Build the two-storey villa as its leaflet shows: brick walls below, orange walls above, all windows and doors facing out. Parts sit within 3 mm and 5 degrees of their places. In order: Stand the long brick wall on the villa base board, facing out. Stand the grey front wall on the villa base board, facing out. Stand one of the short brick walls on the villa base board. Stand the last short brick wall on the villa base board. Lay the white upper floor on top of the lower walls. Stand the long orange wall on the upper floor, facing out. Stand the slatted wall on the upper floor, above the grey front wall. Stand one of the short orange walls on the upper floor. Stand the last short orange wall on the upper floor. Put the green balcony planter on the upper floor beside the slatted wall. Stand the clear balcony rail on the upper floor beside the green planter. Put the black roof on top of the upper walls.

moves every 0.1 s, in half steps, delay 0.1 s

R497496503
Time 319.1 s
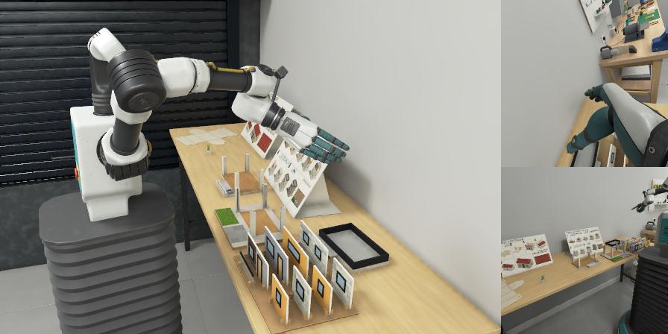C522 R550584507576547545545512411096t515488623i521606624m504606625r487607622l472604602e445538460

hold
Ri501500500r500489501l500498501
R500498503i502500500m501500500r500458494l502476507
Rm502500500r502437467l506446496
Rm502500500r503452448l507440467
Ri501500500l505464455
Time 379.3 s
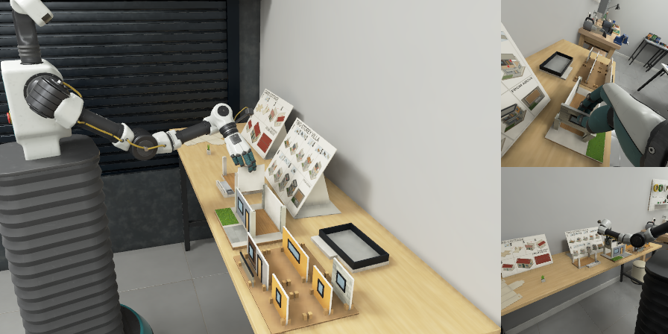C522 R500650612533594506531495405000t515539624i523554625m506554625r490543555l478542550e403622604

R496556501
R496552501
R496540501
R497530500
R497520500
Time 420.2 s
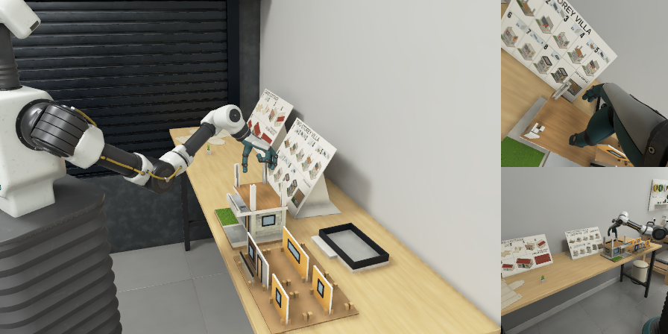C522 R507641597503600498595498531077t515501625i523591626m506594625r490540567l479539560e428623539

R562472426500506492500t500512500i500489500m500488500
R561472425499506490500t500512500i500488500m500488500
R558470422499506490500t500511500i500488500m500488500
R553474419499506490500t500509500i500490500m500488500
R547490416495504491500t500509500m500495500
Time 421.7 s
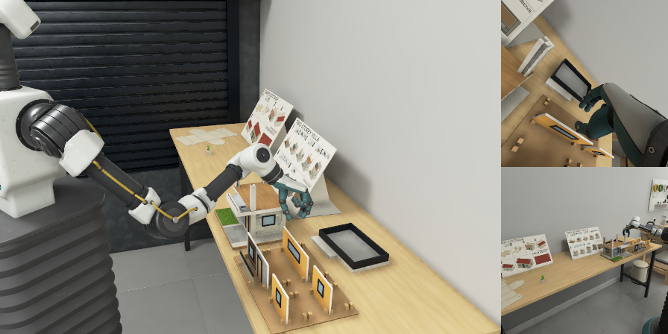C522 R534656535513596477595495531027t515526625i523567625m506568625r490540566l478539560e445635494

R497524453490498501500
R498508477
R497500491
R497496500
hold
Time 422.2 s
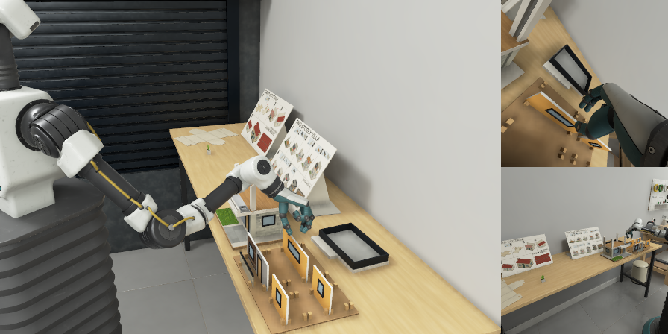C522 R534661527512595472595497532027t515526625i523567625m506568625r490540566l478539560e444636484

hold
R497518500
R497538500
R496544498
R497532500
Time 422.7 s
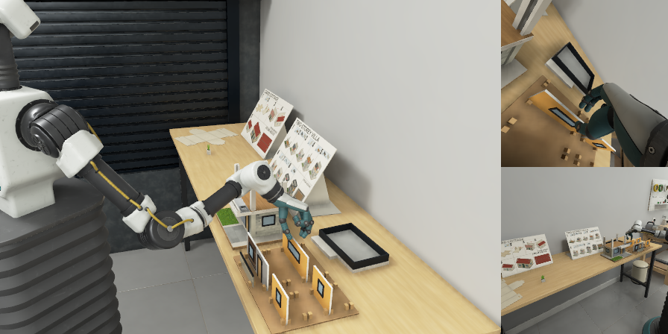C522 R534667527512595471595498532027t515526625i523567625m506568625r490540566l478539560e443637485

R496520501
R497512500t500506500i500496500m500495500
R497506500
Rt500506500i500496500m500495500
R497498500t500505500i500496500m500495500
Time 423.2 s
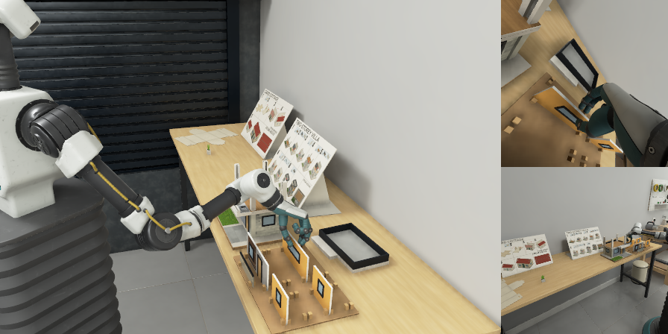C522 R534672527512595472595498532018t515531625i523564625m506563625r490540566l478539560e441638485

R497498500t500505500i500496500m500495500
Rt500505500i500496500m500494500
R497500500t500505500i500496500m500494500
Rt500505500i500496500m500494500
R497500500t500501499i500495500m500499499
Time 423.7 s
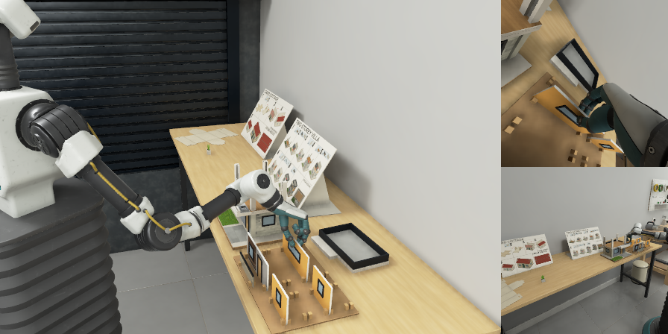C522 R534672527512595472595497532004t515538625i523558625m506555626r490540566l478539560e441638485

Rt500500499i500495500m500500499
Ri500495500
Rt501506498i500499499m500497499l501500499
Rt501513496i499497498m500494498r500501498l501501498
Rt502518494i498495497m499493497r500500497l501500497
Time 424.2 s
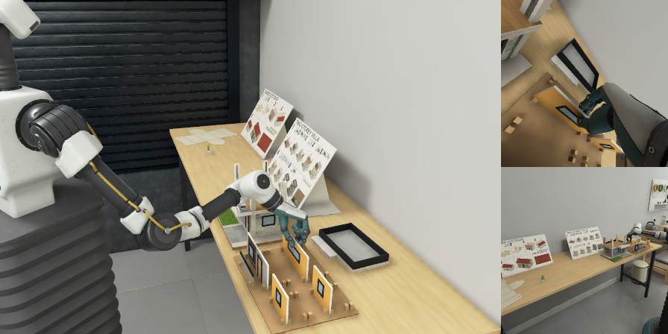C522 R534672527512595472595497532002t515538624i524554626m506555625r490540566l479539559e441638485

R499488501i498493497m499492496r500500497l501500497
R500470500r500500497
R501440501r500500497l500500498
R500410500r500500497l500500498
R497390503501498501500
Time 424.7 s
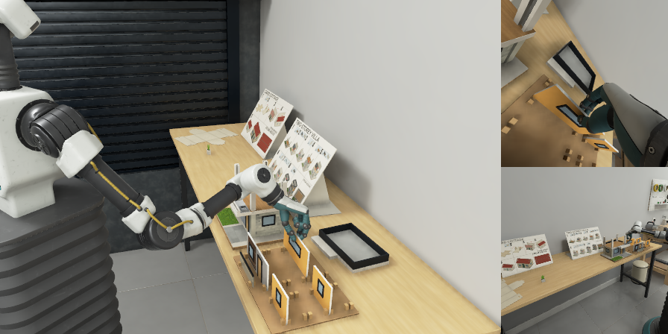C522 R534665527512595472595497532000t515539624i523555625m506554625r490540561l479539555e442637485

R494384500500494503500t502515495r500501497l500501498
R491394503498486507500
R487420507495476513500
R484450510495468515500r500501498l500501498
R483472511495464515500
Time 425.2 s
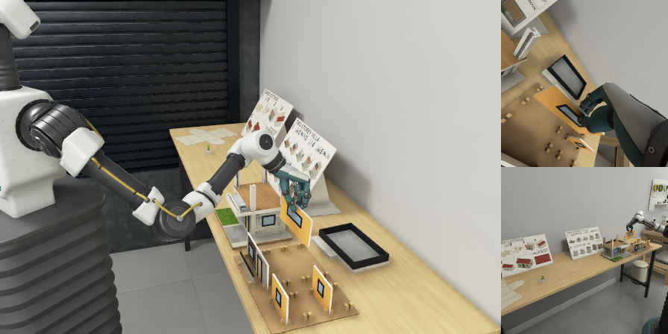C522 R533642528510595472590504543000t515540624i523555625m506554625r490541558l478540553e451629484

R481484509495464513500
R481488509495464513500r499502499l500501499
R480490511498464513500
R480490511498462513500
R479488512498462510500
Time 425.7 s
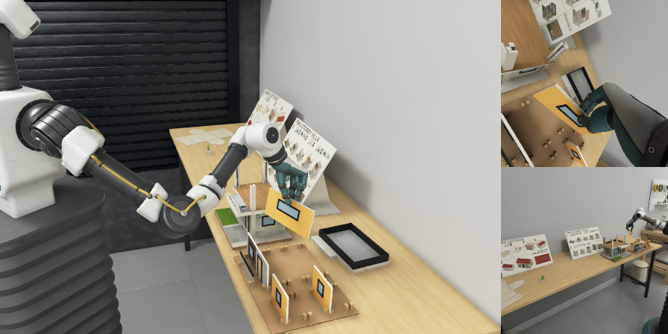C522 R529639530508595471571515569000t515540624i523555625m506554625r490543556l478542551e455625481

R477486511500462508500
R477486511500462508500
R476486509500462508500
R476484509500462508500
R473484509500462506500
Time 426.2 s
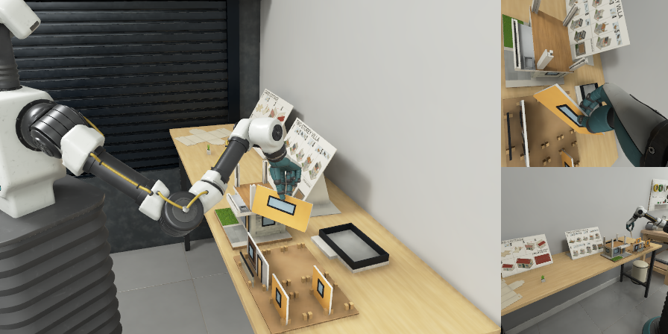C522 R524636533510596473543520588000t515540624i523555625m506554625r490543556l478542551e457621477

R473484509501462504500
R472484508503462506500
R472482508503462506500
R472480508503462506500
R470480506504460504500m499491495
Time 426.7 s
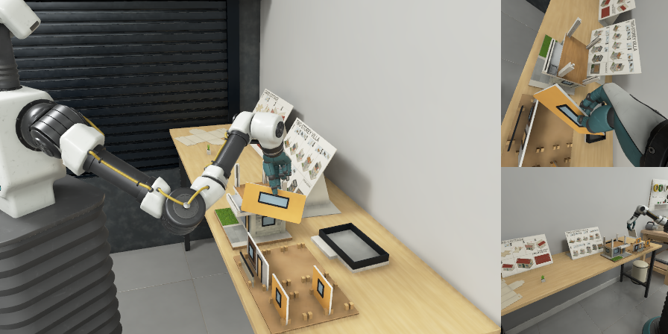C522 R517633536514597479510520597000t515540624i523555625m506554625r490543556l478542551e460617473

R470480506506460503500
R467480506506462503500
R467478506506462503500
R469478505506462503500
R467478504507462502500
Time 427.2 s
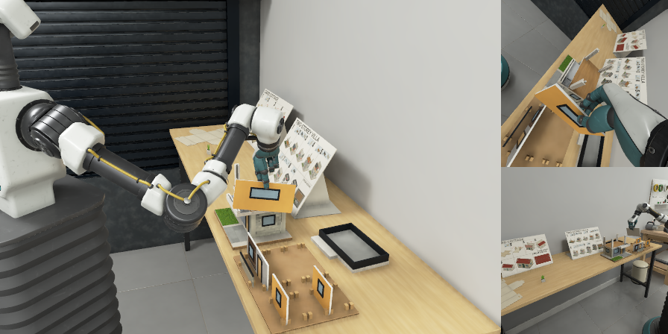C522 R510629537517598488476516596000t515539624i523555625m506554625r490543556l478542551e461613470

R465478503507462502500
R465478503507462502500
R465476503507462502500
R463476502508462503500
R465476501510462502500
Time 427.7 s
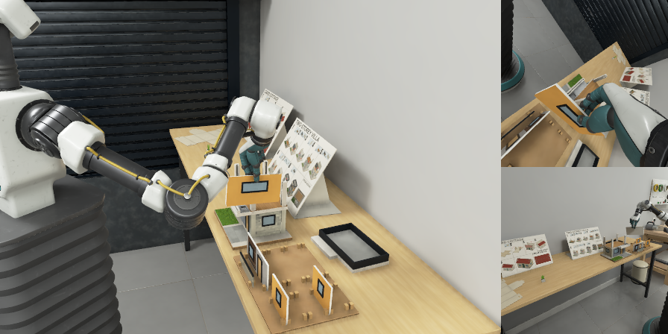C522 R502624539518598501445510583000t515539624i523555625m506554625r490543556l478542551e463609467

R463476499510462502500
R460476499510462502500
R460476499511464503500
R460474499513464502500
R459474498513464502500
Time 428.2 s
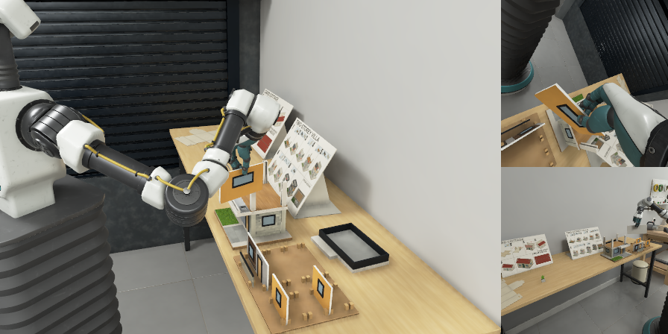C522 R493619539514598515421502561000t515539624i523555625m506554625r490543556l478542551e464605464

R458472496513462502500
R459472495514464503500
R465476495511470503500
R473482498508478503500
R483488500507486502500
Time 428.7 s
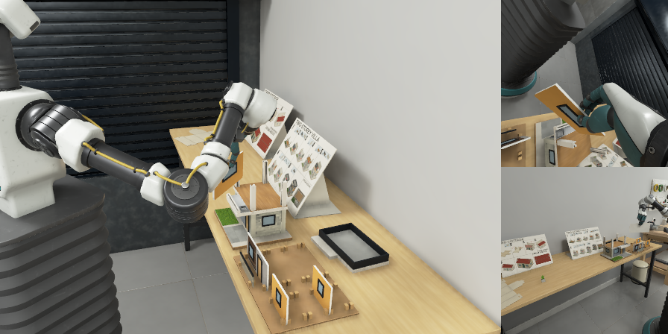C522 R483613538506595529407495535000t515539624i523555625m506554625r490543556l478542551e465600460

hold
R497496500500498500500
hold
Rt501514495
hold
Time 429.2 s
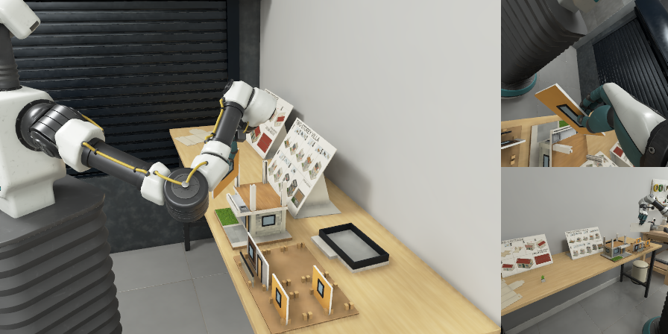C522 R482612538505595531405494531000t515539624i523555625m506554625r490543556l478542551e465600460

hold
B500498502
B501494507
R497498500 B502487514
B503480522
B504473530
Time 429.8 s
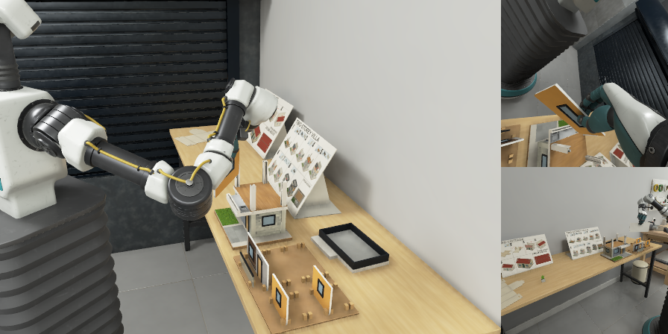C522 R483611540504595531404495528000t515539624i523555625m506554625r490543556l478542551e468600461

B505467537
B506460544
B507456549
B507453553
B508450557
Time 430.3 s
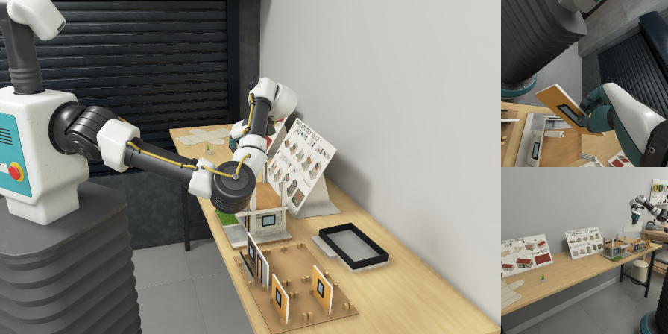C522 R496612550499595532401494514000t515539624i523555625m506554625r490543556l478542551e489600469

B509448559
B510446561
B509447560
B509447560
B509448558
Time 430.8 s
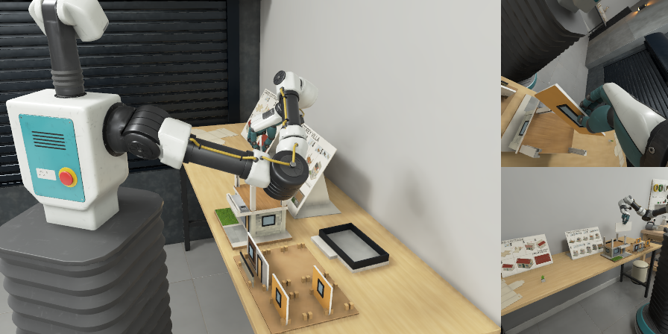C522 R509612569492595531400494493000t515539624i523555625m506554625r490543556l478542551e519600488

B508452554
B507455551
B507460545
B506465539
B504471533
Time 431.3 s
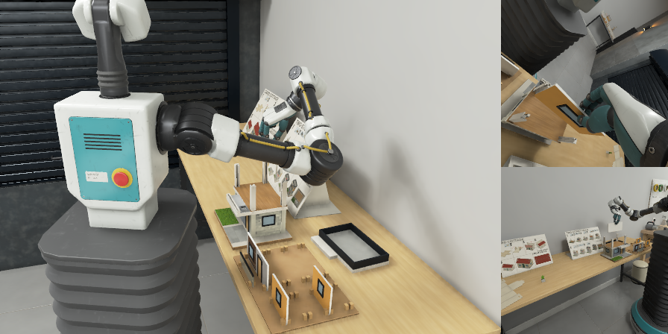C522 R517612586487595529403494475000t515539624i523555625m506554625r490543556l478542551e543600510

B503478526
B502484517
B501491509
hold
hold
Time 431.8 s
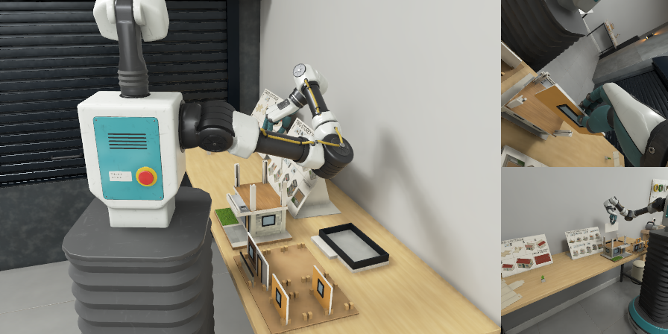C522 R519612594485595528405494468000t515539624i523555625m506554625r490543556l478542551e552600521

hold
hold
hold
R504514502501498499500
R504528502500496497500
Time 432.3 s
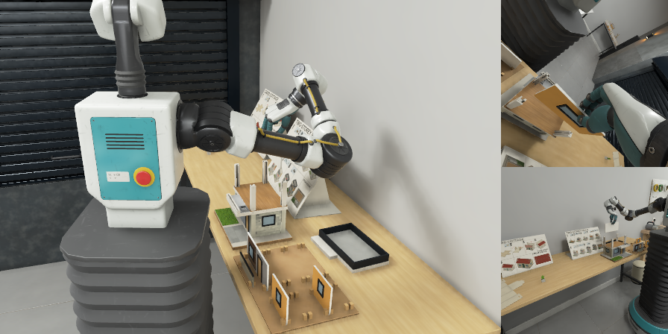C522 R519612593485595528405494468000t515539624i523555625m506554625r490543556l478542551e552600520

R504536502500496494500
R506534500500496494500
R501520499
hold
hold
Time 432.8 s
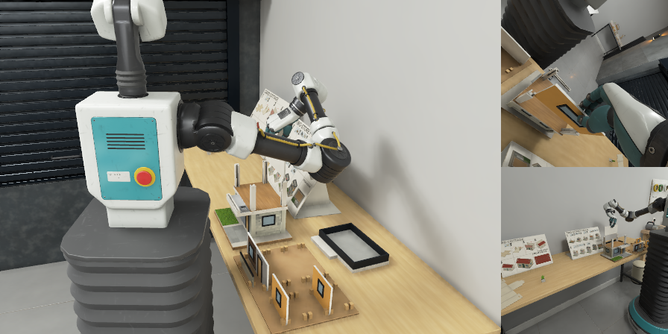C522 R521620594487595528406497465000t515539624i523555625m506554625r490543556l478542551e551603520

hold
R499500499
R499504499
R499508499
R497508500
R497506500
R497504500
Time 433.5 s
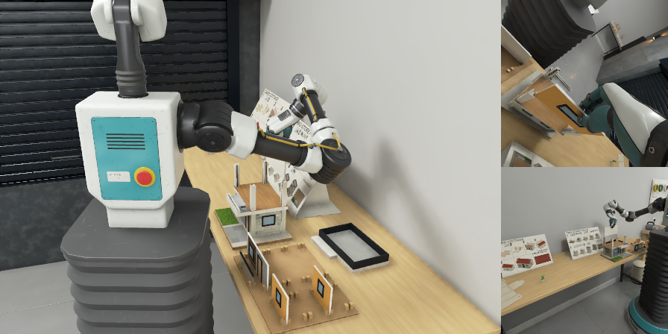C522 R521622594487595528406497465000t515539624i523555625m506554625r490543556l478542551e551603519

R497502500t500514495i499492496
R497502500
R499504499
R499504499
R497504497
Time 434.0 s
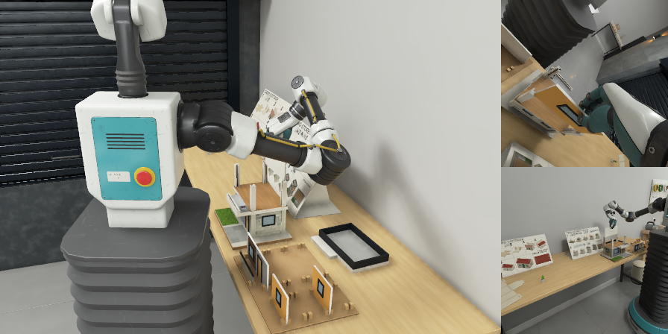C522 R521623594487595528406497465000t514539624i524554624m506554625r490543556l478542551e551604519

R496504498
R499496499
R499494499
hold
hold
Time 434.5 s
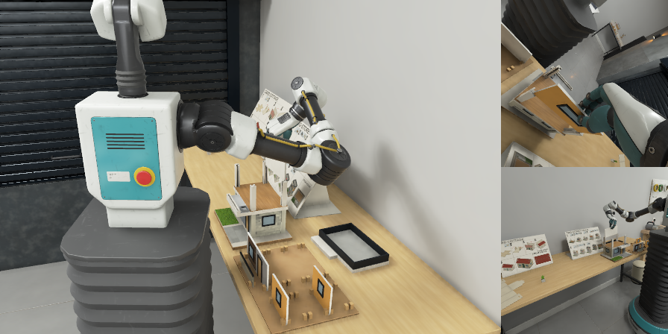C522 R521624594487595528406497465000t514539624i524554624m506554625r490543556l478542551e551604518

hold
hold
R497482497
R497470497
R497474500
R497488500
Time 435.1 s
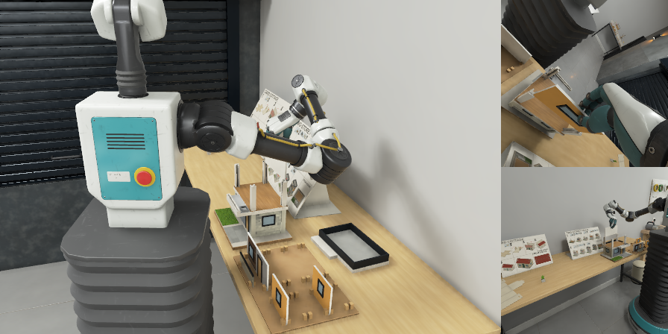C522 R521621593487595528406498465000t514539624i524554624m506554625r490543556l478542551e551603519

hold
hold
R496500498501502499500
R496504496504504499500
R494508494507506499500
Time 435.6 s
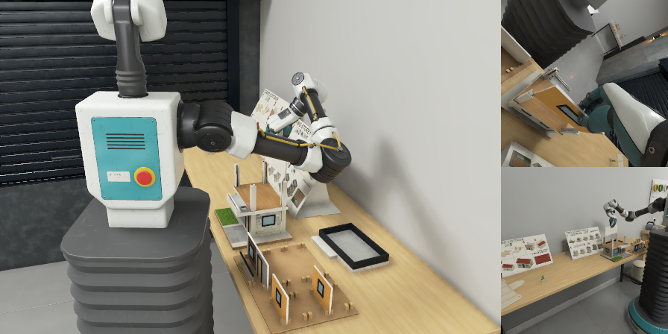C522 R521620594487595528406498466000t514539624i524554624m506554625r490543556l478542551e551603519

R494506494
R496504496
R497502500501500499500
R500504503
R500504503t502514495i498492498m500490495
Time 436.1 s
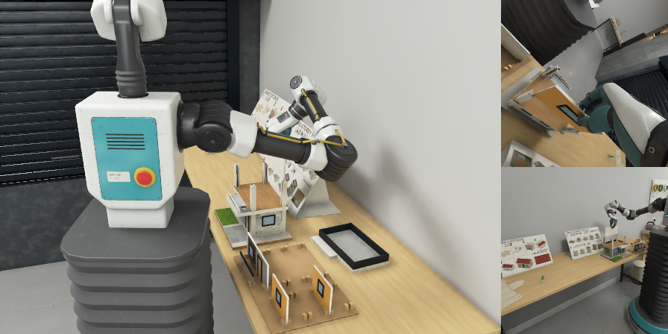C522 R521622593489594532405499468000t514539624i524554624m506554625r490543556l478542551e554599514

R496504501
R494504500
R496504498
R499502499
R499500499
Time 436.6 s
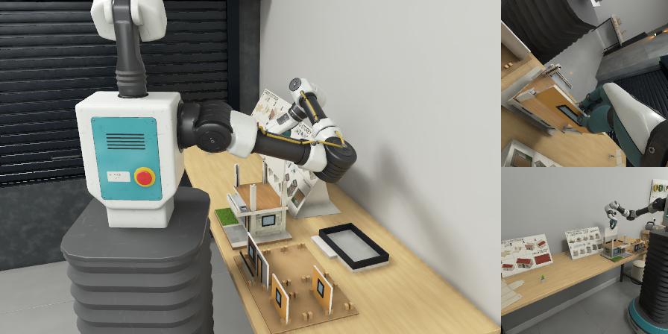C522 R521624593489594532405500468000t515539624i524554625m507554625r490543556l478542551e553600514

hold
hold
hold
R497526500
R497556500497500500500
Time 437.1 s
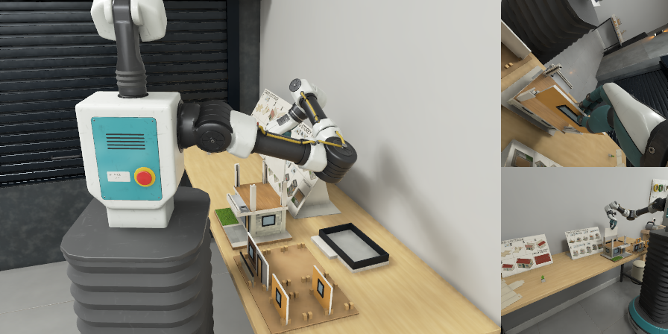C522 R521625593489594532405500468000t515539624i524554625m507554625r490543556l478542551e554600514

R497572500
R497566500497500500500
R497552500499500499500
R497538500
R497526500499500499500
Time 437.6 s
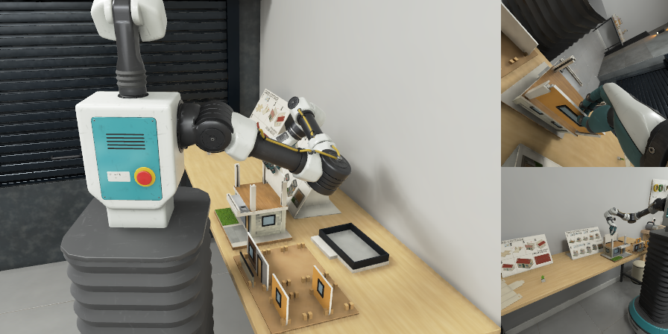C522 R521641593489595530405499468000t515539624i524554625m507554625r490543556l478542551e550609513

R496516498
R497506500
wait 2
Rt501511497i498494498m499494497
R499498499t500504499i499498499m500498499
Rt500499500i500501500m500501500
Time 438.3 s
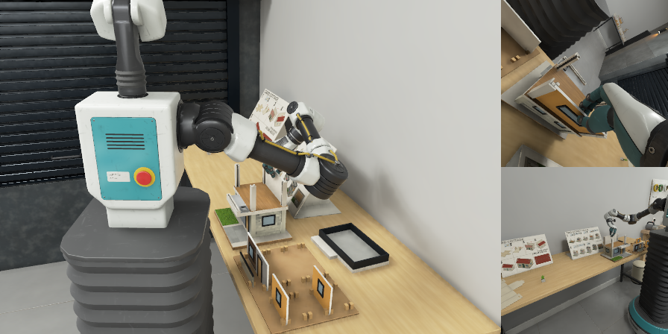C522 R520644593490595529405499468000t515538625i524554625m507554625r490543556l478542551e549612513

R497498500t500497500i501503500m500503500
Rt500495500i500505500m500505500
R497494500t501488499i500513500m500513500r500498504l501498504
R497486500t501490499i500510500m500510500r500499504l500499503
R497474500t500494500r500498507l501498505
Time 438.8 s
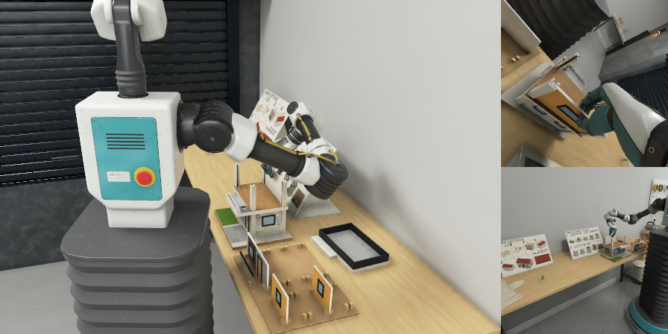C522 R520644593490595529405499468014t515532625i524561625m507561625r490542557l478541552e549611513

R497456500l500499503
R497444500r500500503l500500503
R497448500t500501500r500500502l500500502
R499464499r500500502
R497480497l501500501
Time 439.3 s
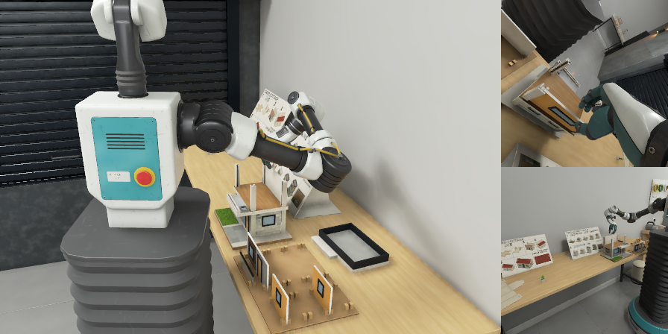C522 R520635593490595529405500468026t515526625i524567625m507567625r490541564l478540557e551607514

Rr500500501l501500501
R497496500r500500501
Rl500500501
hold
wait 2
R497498500
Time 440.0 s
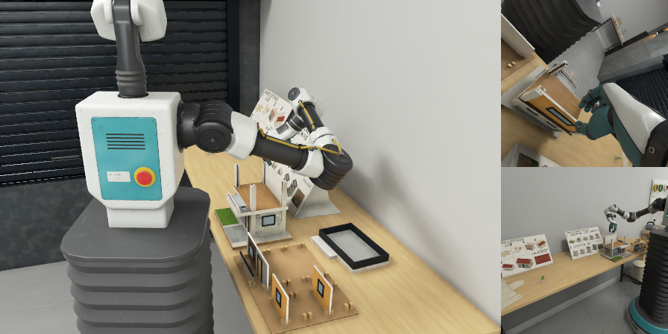C522 R520632593490595529405499468026t515526624i524567625m507567625r490540566l478540559e551605514

hold
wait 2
B497501499
B489504495
B478509489
B466514483
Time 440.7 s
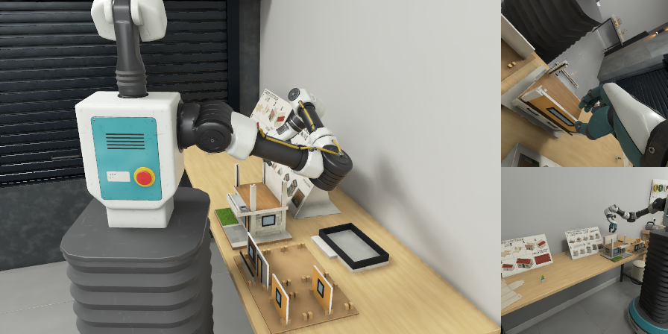C522 R521633592490595529405499469026t515526624i524567625m507567625r490540566l478540559e551606512

B456518478
B447522474
B441525472
B437527470
R497498503 B437527469
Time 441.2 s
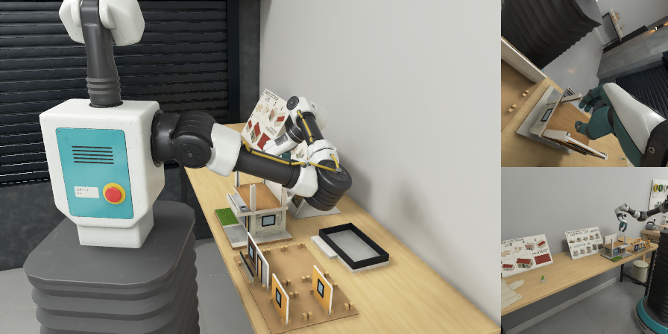C522 R518632561492595530403499476026t515526624i524567625m507567625r490540566l478540559e542605479

B439525469
B443524472
B449521475
B458518479
B467513483
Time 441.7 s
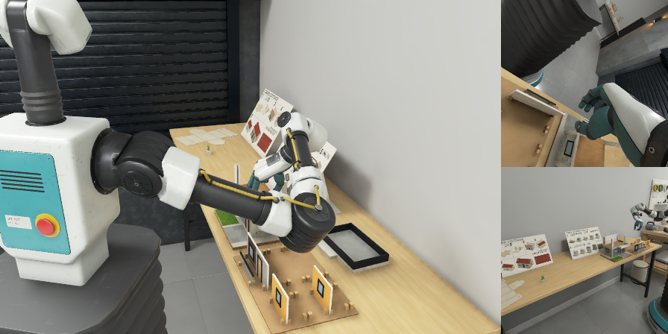C522 R510632521495595531401499486026t515526624i524567625m507567625r490540566l478540559e526606439

B479509489
hold
hold
hold
hold
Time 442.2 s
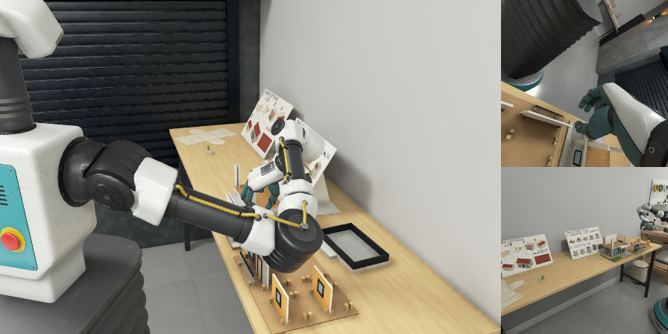C522 R507632509496595531401499490026t515526624i524567625m507567625r490540566l478540559e520607427

hold
hold
hold
hold
hold
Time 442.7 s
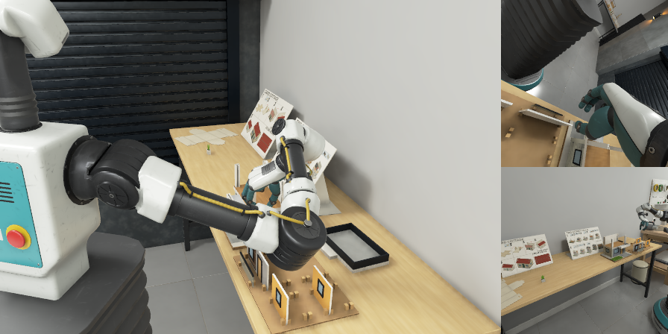C522 R507632510496595531401499490026t515526624i524567625m507567625r490540566l478540559e520606426

hold
R498512507504496502500
R497530511510492504500
R497560517518486507500
R495582521525480509500
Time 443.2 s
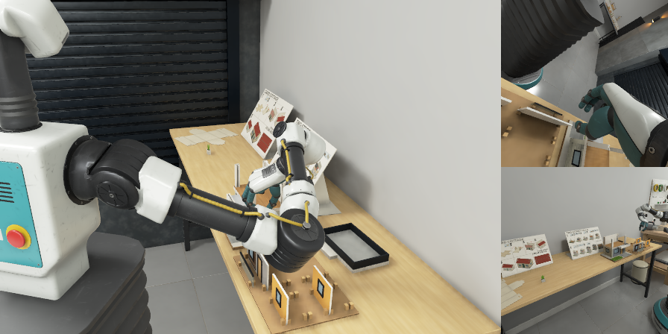C522 R508635511494594534401498487026t515526624i524567625m507567625r490540566l478540559e519608427

R491600520530478508500
R488600517528480506500
R488582508523484503500
R490554504516490502500
R493526501508494500500
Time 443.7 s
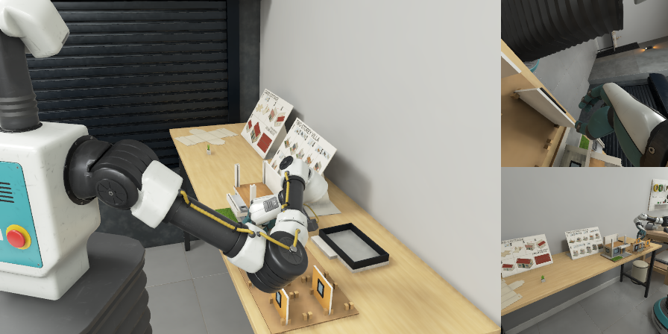C522 R506658516481584551404496471026t515526624i524567625m507567625r490540566l478540559e512621428

hold
R497498500500500500500
hold
hold
R497518500
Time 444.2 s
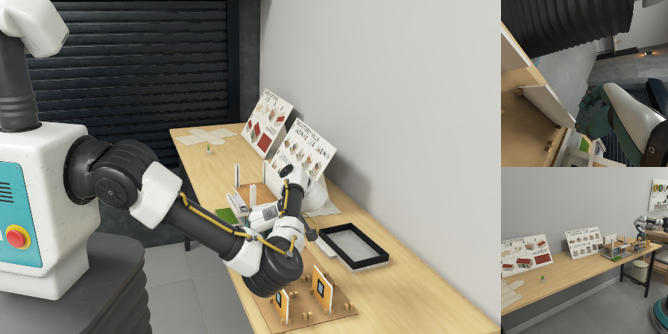C522 R505662517479582554405497468026t515526624i524567625m507567625r490540566l478540559e510623428

R497538500
R497544500
R497532500
R499520499
R499514499t500505500i500495500m500496500
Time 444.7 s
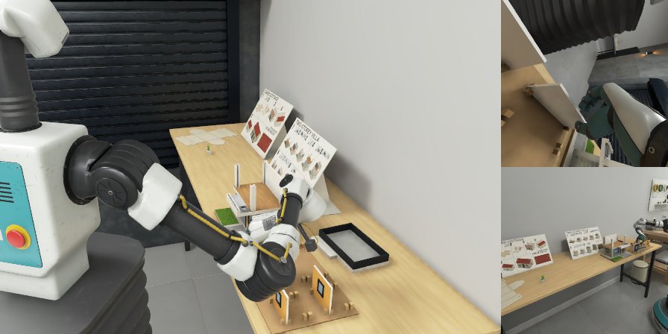C522 R505670517479582554405497468026t515526624i524567625m507567625r490540566l478540559e507627429

R499508499
Rt500505500i500495500m500496500
R497498500t500505500i500495500m500495500
R497498500t500505500i500495500
R497500500t500505500i500495500m500495500
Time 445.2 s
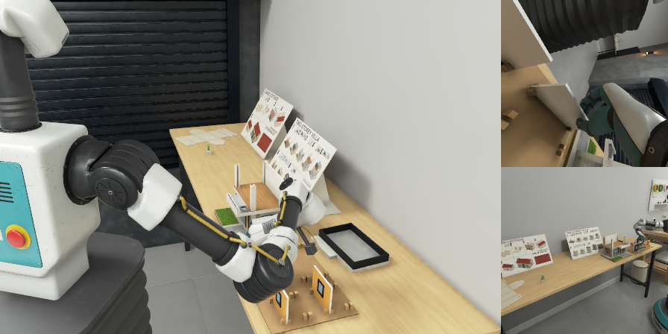C522 R505672517480582554405497468012t515533625i524560625m507561625r490540566l478540559e506628429

R497500500t500505500i500495500m500495500
R497500500t500505500i500495500m500495500
Rt500505500i500494500m500495500
Rt500503498i499498499m500499499
Rt501510496i498496498m499497498r500500498l501500499
